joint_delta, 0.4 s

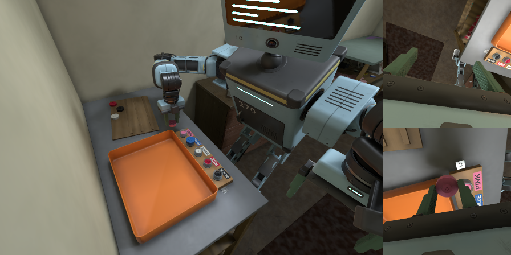R joints 111 59 -75 130 -91 99 -11, 400 -251 97, 0 -1 -100, -99 16 -1, 41. L joints 0 125 48 100 -59 96 -146, 461 363 300, 0 1 -100, 0 -100 -1, 110. Torso joints 359. Base. Camera 748 319 628, -48 -59 -65, -78 62 3

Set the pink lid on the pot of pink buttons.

R479447485563475491613489 B500500500
